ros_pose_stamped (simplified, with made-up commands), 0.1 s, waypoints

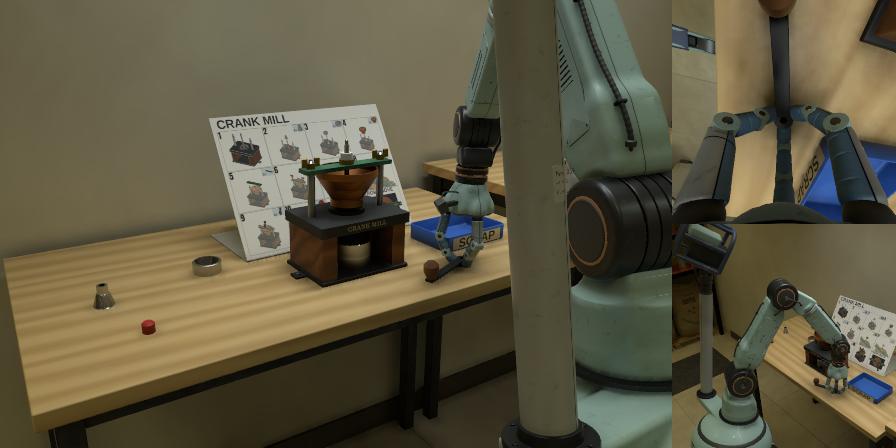R 367 -122 14, -2 8 -100, 96 -27 -4, 15, tips 0 -17 146, 14 7 146, -11 7 146. Base. Camera -423 622 431, 82 -48 -31, -51 -86 -1
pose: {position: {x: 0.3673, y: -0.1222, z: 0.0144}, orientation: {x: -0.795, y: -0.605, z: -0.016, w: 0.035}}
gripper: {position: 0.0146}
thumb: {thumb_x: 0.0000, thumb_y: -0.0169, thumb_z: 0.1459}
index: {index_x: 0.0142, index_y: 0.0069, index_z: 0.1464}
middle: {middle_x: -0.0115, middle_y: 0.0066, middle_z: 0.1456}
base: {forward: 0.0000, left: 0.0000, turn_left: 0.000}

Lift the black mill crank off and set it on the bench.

pose: {position: {x: 0.3670, y: -0.1215, z: 0.0742}, orientation: {x: -0.793, y: -0.608, z: -0.017, w: 0.037}}
gripper: {position: 0.0572}
thumb: {thumb_x: 0.0000, thumb_y: -0.0373, thumb_z: 0.1461}
index: {index_x: 0.0329, index_y: 0.0185, index_z: 0.1461}
middle: {middle_x: -0.0314, middle_y: 0.0181, middle_z: 0.1462}
base: {forward: -0.0001, left: -0.0001, turn_left: 0.001}
